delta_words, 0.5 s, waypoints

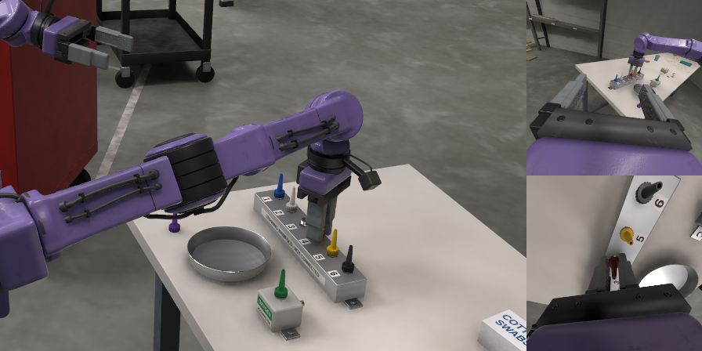R 156 764 1264, 0 100 0, -55 0 -84, 19. L -229 577 1538, 95 10 -29, -29 0 -96, 94. Camera 819, 4 47 88, 100 -8 0

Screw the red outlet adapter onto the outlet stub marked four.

R right 0 cw 76 close 19 L down 1 away 1
